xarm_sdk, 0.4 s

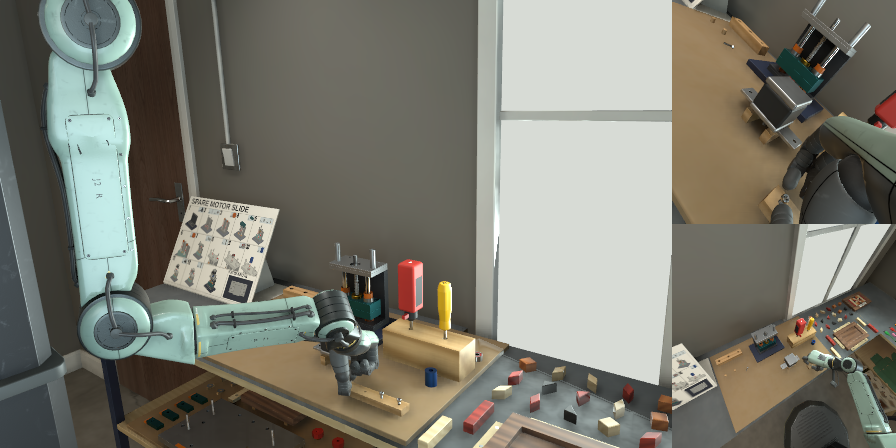R 479 -33 25, 7 4 -100, 89 45 9, 8, tips 22 37 129, 24 75 131, 8 53 89, -14 48 80. Base. Camera -233 -786 641, 66 71 -26, 72 -69 -6
arm.set_servo_cartesian([478.9, -33.2, 25.2, 175.1, -0.3, 117.2])
arm.set_gripper_position(59)
arm.move_thumb(22.0, 36.9, 128.6)
arm.move_index(23.9, 75.4, 130.7)
arm.move_middle(8.3, 52.6, 89.5)
arm.move_ring(-13.5, 48.5, 79.6)
base.move(0.0, 0.0, 0.0)

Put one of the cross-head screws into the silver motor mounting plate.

arm.set_servo_cartesian([478.9, -33.0, 23.1, 175.1, -0.2, 117.2])
arm.set_gripper_position(33)
arm.move_thumb(21.9, 40.0, 128.3)
arm.move_index(23.9, 71.4, 130.7)
arm.move_middle(8.3, 52.6, 89.6)
arm.move_ring(-13.5, 48.5, 79.7)
